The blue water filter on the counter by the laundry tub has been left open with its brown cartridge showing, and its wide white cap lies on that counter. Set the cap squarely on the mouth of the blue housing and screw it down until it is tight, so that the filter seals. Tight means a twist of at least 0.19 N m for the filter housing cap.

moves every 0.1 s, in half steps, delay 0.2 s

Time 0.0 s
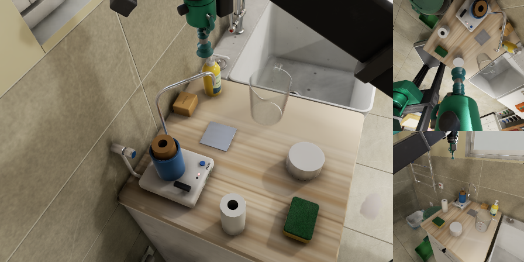C553 R497568340500600500449500586040e516530329

hold
R506508502
R517522505500502500500
R530538510500504500500
R540552513500506500500
R552566516500506500500
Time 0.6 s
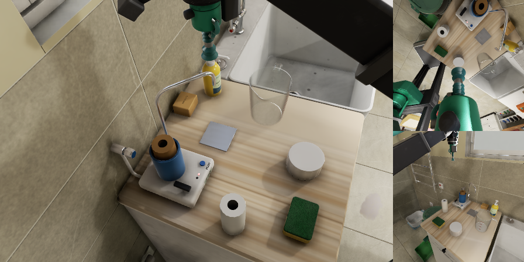C553 R500572341500600500450500587040e520534329

R563578519500508500500
R569588520500508500500
R569586522500506500500
R569588522500506500500
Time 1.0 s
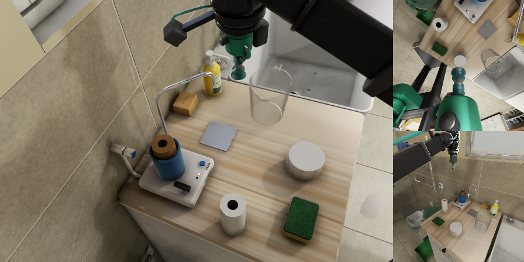C553 R513588345500600500455500589040e532549332

R569586522500506500500
R569584520500506500500
R569588520500506500500
R567586522502508501500
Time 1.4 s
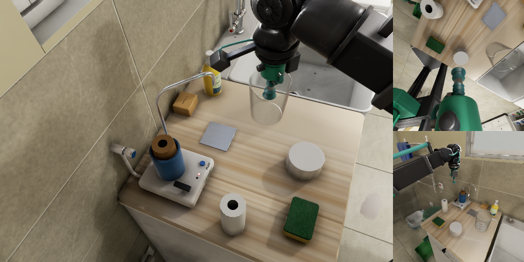C553 R528607349500600499459500591040e547566335

R567586522502508499500
R567588522501506498500
R563590521500506500500
R556594517500506500500
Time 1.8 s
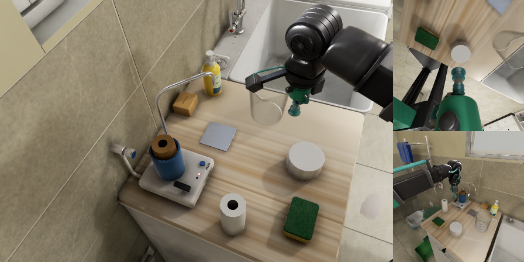C553 R544629354500600500465500594040e561582337

R550598513500506500500
R540600513500508500500
R529598510500508500500
R519592507500506500500
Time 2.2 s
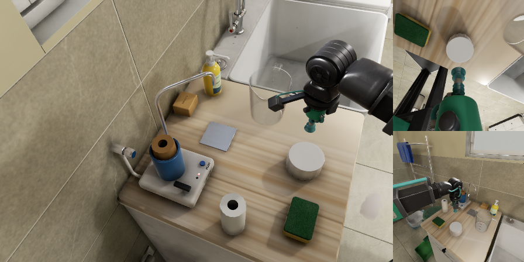C553 R553647357500600500469500595040e571600339

R510574503502506501500
R504556501502506499500
R500538500501504498500
R498522499500502500500
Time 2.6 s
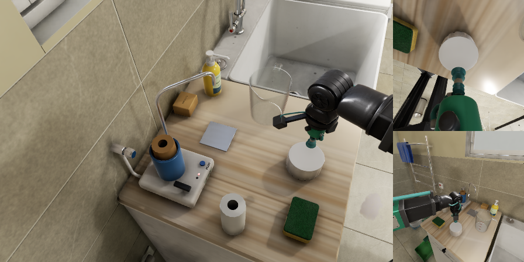C553 R556664358500600500474500596040e573614340

hold
R501502498
hold
hold
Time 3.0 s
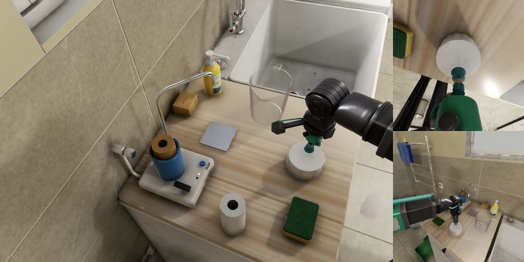C553 R556667358500600500474500597040e573616340

R500510500
R500526500
R500536500
R499534502500500500460
R500528500
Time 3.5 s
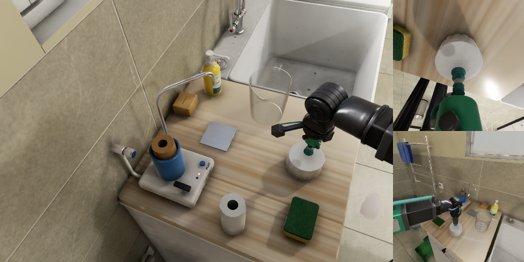C553 R556672358500600500474500597040e573620340

R500520500
R500512500
hold
hold
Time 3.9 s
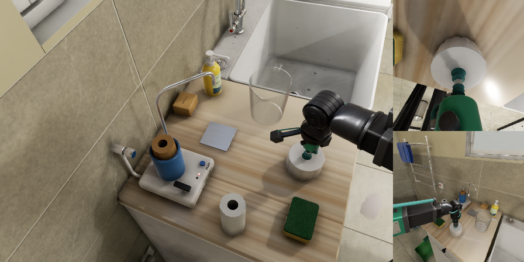C553 R556676358500600500474500597000e573624340

hold
R500496500
R500486500
R498468499
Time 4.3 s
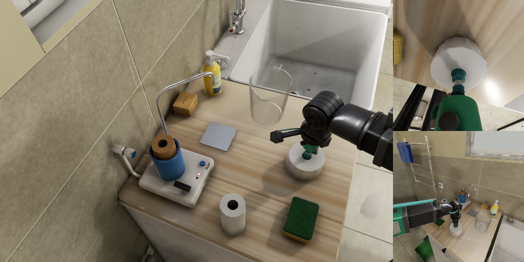C553 R556676358500600500474500597000e573624340

R498452499
R490438499
R480432499
R473440499
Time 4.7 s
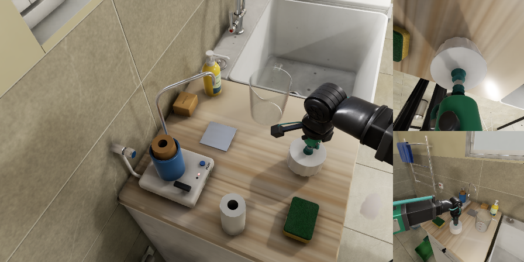C553 R555667358500600500474500597000e572616340

R473456499
R481474501
R492490500
hold
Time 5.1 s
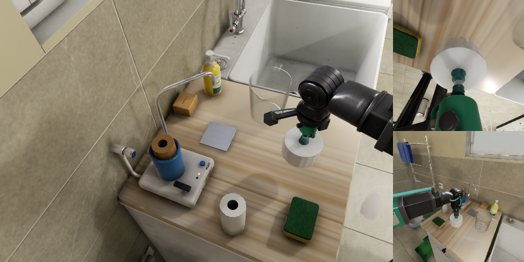C553 R550657358500600500474500597000e567608340

hold
R496498501
R484490500
R467480500500498500500
R449468499500496500500
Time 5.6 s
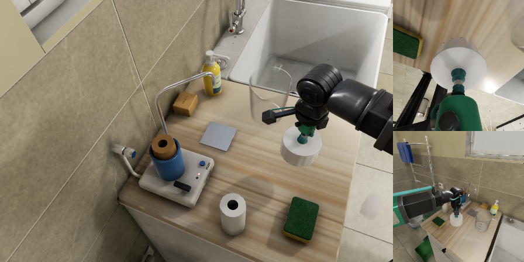C553 R549656358500600500474500597000e566607340

R434458499500494500500
R420450498500494500500
R410444497500494500500
R403444497500494500500
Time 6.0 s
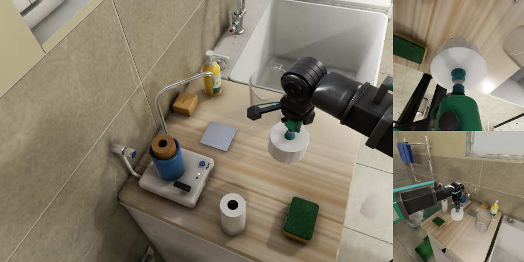C553 R537649358500600500471500596000e553600341

R401446499500494500500
R399452498499494502500
R395458497498494501500
R393466497498494499500
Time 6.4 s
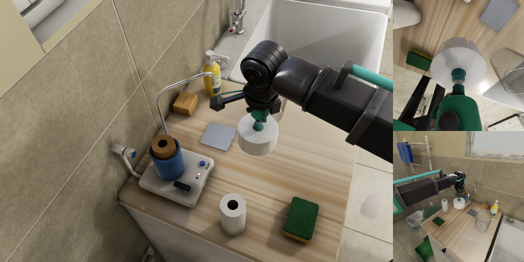C553 R516637357500600501467500594000e534590342

R391472498500494500500
R389482498500492500500
R389490498500492500500
R393496497499494502500
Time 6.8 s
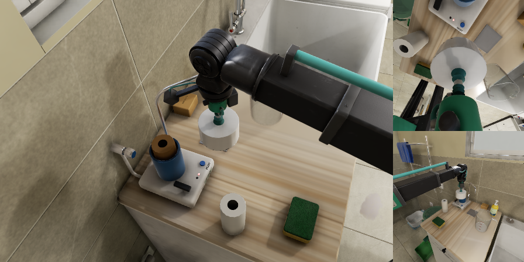C553 R493630357500600500463500593000e511584344

R405502498499494502500
R422510496500494500500
R440516499500494500500
R461520500
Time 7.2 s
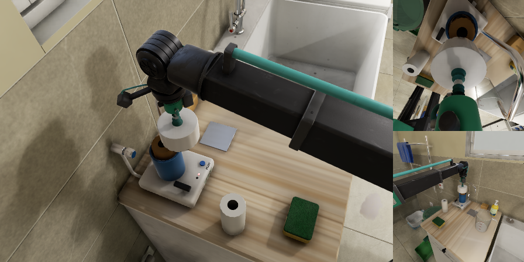C553 R470630356500600500458500591000e492585344

R482518499500496500500
R492512498
hold
hold
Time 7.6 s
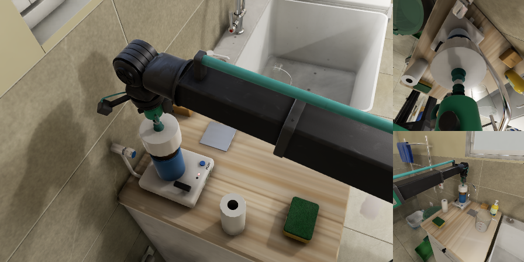C553 R464634356500600500455501589000e486588344

hold
R500510500501500502500
R499522502501500504500
R501528502501500504500
R504528501501500504500
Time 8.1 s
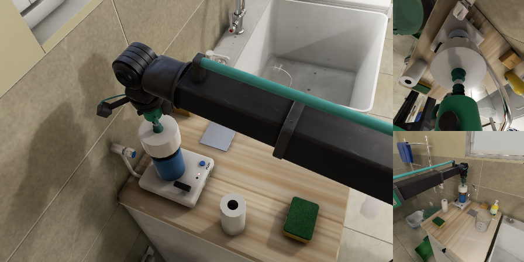C553 R464636356499600500455500589000e487590344

R504524499499500504500
R502518501
R501512502
R500506500
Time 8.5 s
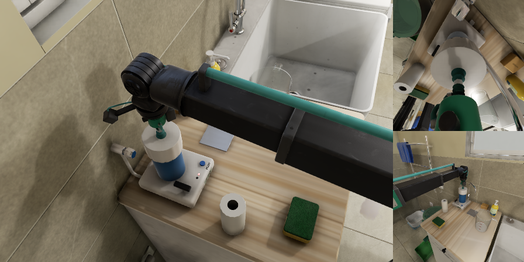C553 R465641356496600500455498589000e489594344

hold
R496500499
hold
R494500498
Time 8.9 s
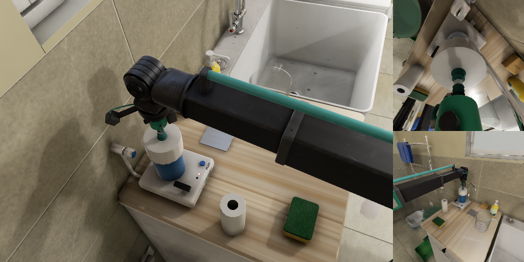C553 R465642356496600500455499589000e488595344

R496500499504500501500
R496502501506500502500
R498502499500500500500
R498500499493500496500
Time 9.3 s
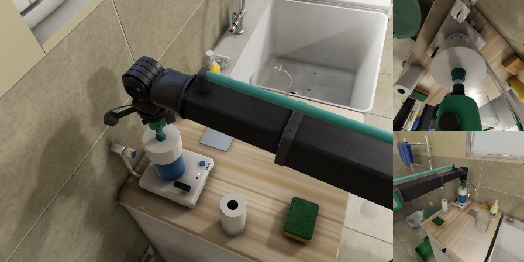C553 R464642356497600501455497589000e488595344

R498500499495500497500
R498502499502500499500
R500502500504500499500
R502504501
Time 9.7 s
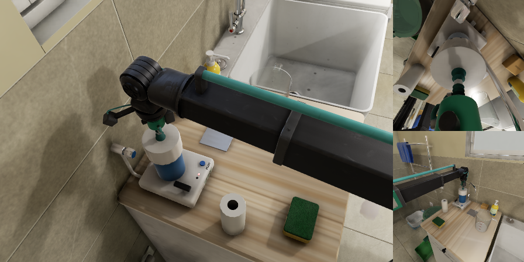C553 R464643356499600499455500589000e487595344

R501504502
R499504502
R498504501
R498506499
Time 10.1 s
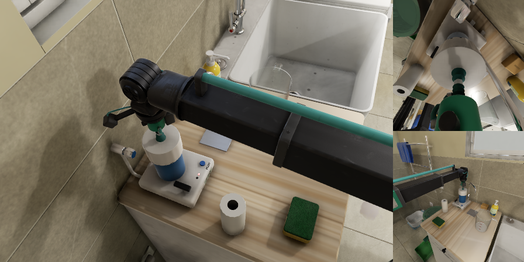C553 R464643356499600501455499589000e486596344

hold
R499508498
R501508498
R502508501
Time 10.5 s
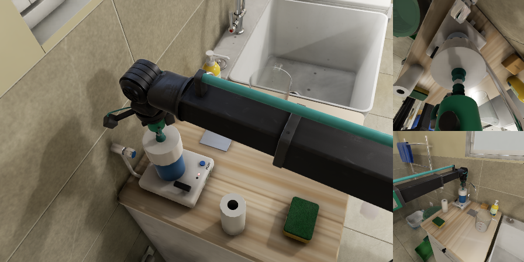C553 R464644356499600501455499589000e486597344

hold
R501502502
R499504502
R498506501
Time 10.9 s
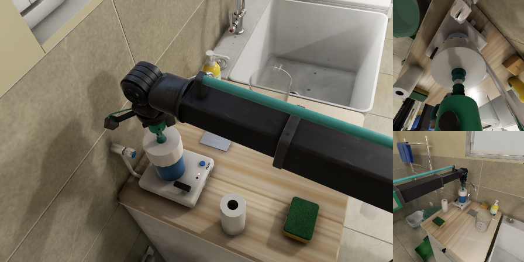C553 R464645356499600501455499589000e487597344

R498508499
R498508499
R498506499
R500504500
hold
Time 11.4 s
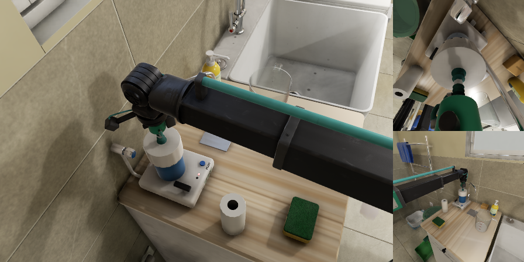C553 R464646356499600501455499589000e486598344

hold
R500504500499524498500
R500504500499550498500
R500506500498576499500
R500506500498594499500
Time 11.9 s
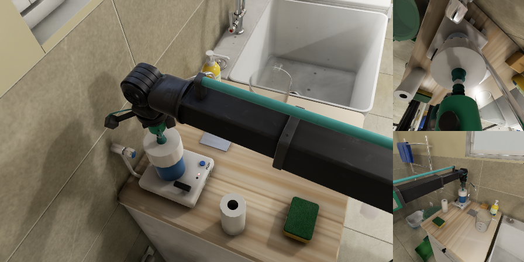C553 R464646356500600501471499596000e486598344

R500506500498606499500
R500508500500608500500
R500508500500608500500
R500508500498606499500
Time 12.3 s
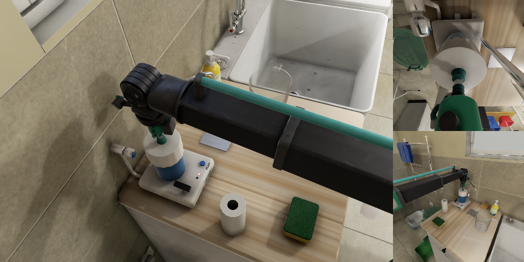C553 R464646356500600501542499591000e486598344

R498508499498608501500
R498508499499610502500
R498508499500610500500
R498508499500608500500
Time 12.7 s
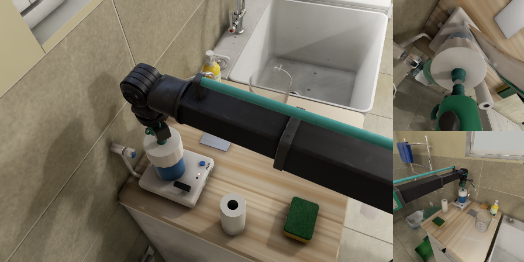C553 R464646356500600500593500536000e486599344

R498508499500608500500
R498508499499608502500
R498508501499596502500
R498508501500582500500
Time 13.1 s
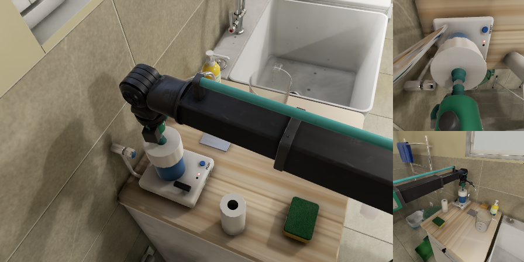C553 R464646356500600500592500460000e486599344

R498502501500558500530
R498494499500528500500
R500488500500486500500
R500486500499438502500
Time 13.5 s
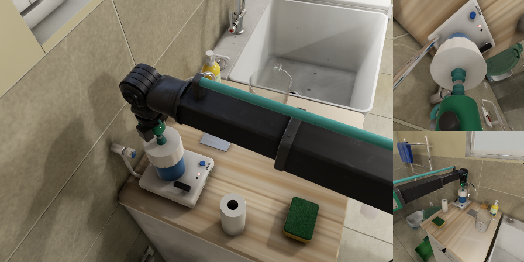C553 R464646356501600500567499426000e486599344

R500490500499408502500
R500498500500396500500
R499500502502396501500
R500500500500396500500
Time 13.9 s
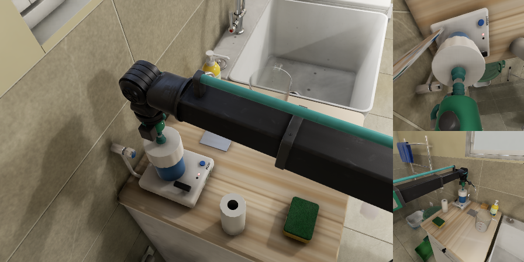C553 R464645356500600500596500474040e486597344

R500500500500396500500
R500500500500398500500
R500500500500396500500
R500498500500398500500
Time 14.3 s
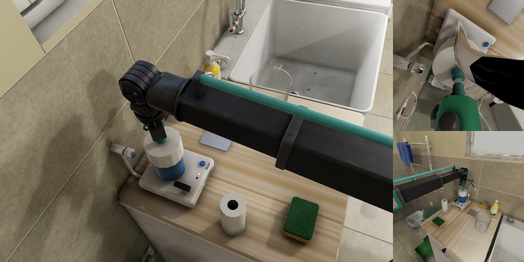C553 R464645356500600500588500548040e486597344

R500500500500398500500
R500500500500400500500
R500502500500396500500
R500502500500396500500
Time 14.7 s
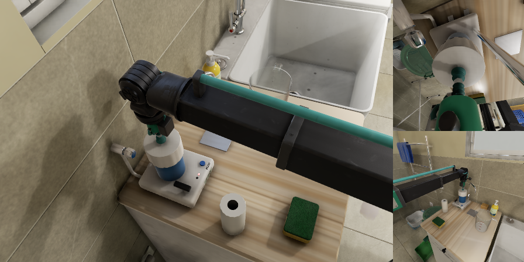C553 R464645356500600500532500595040e486597344

R500502500500396500500
R500504500500412500460
R500512500502452501500
R500520500502490501500
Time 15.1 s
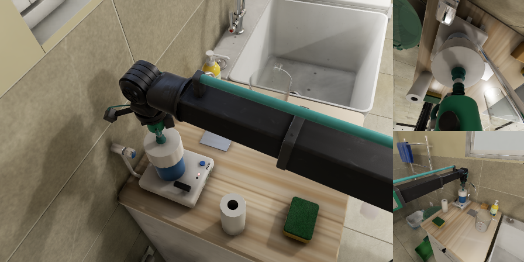C553 R464645356500600499461501592040e486598345

R501522498500518500500
R501522498500534500500
R501524498500540500500
R501528498499550498500
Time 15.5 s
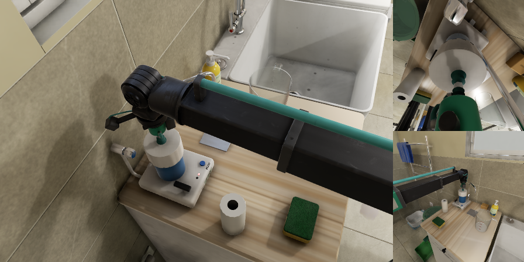C553 R464648356499600500467499594000e486600344

R501530498499576498500
R501530498498598499500
R500530500500608500500
R500530500500608500500
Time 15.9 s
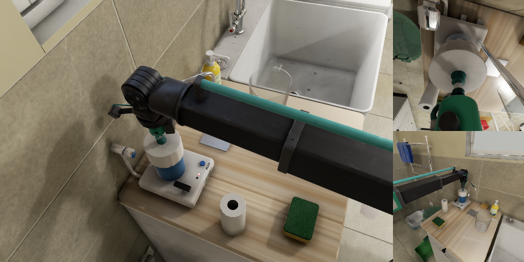C553 R464648356500600500517500599000e486601345

R498532499498608499500
R498532499498610499500
R498532499498608499500
R498532499500606500500
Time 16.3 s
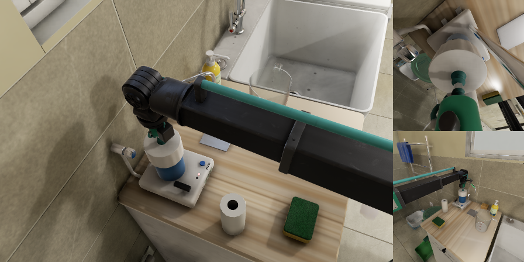C553 R464648356500600500581500558000e486601345

R498532499500598500500
R498532499498590499500
R498532499498556499500
hold
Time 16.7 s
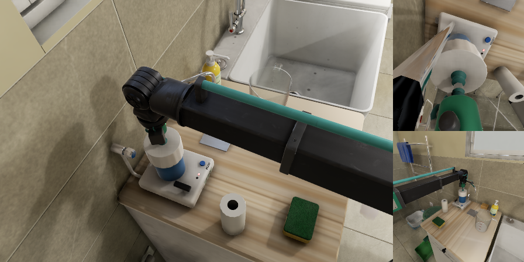C553 R464648356500600500600500493000e486601345

R496532499500508500500
hold
hold
R496518499499504498530
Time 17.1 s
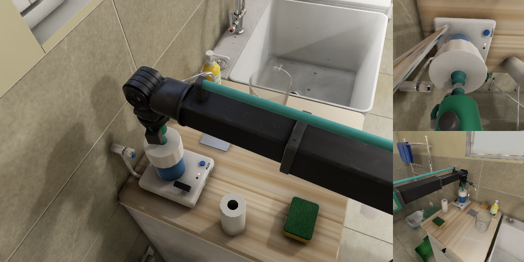C553 R464648356499600500599501484000e486601345

R496504499
R496488499
R496468499
R498448499
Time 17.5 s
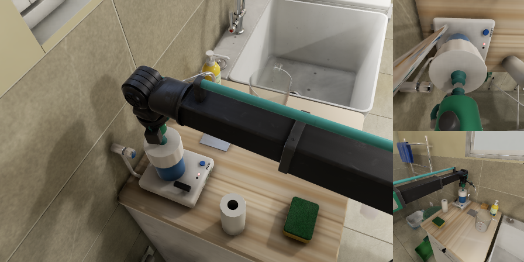C553 R464647356500600500598500483040e486599344

R500432500
R502416501
R500412500
R500420500
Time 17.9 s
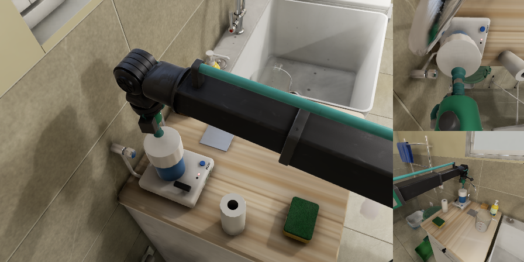C553 R464633356500600500598500482040e486587344

R500436500
R500466500
hold
hold
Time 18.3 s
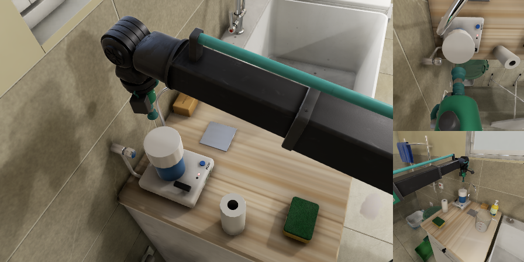C553 R464619356500600500598500482040e485575345

hold
hold
hold
hold
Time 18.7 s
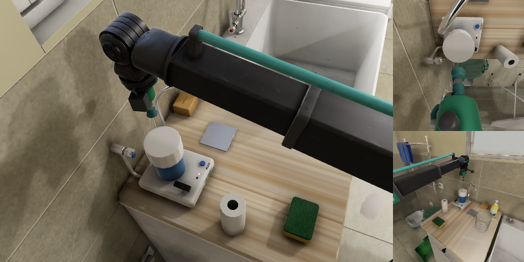C553 R464620356500600500598499482040e485575345

hold
hold
hold
hold
